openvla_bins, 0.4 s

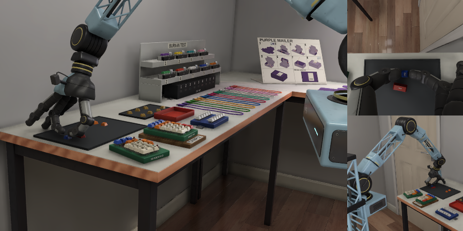R -306 54 1094, -22 97 -10, -85 -14 52, 17, tips 0 -21 158, 30 124 157, 0 19 160, -30 124 157. Camera 340, 4 -97 -24

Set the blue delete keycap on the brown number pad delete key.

127 135 129 128 128 128 29 128 128 128 128 128 128 128 128 128 128 128 128
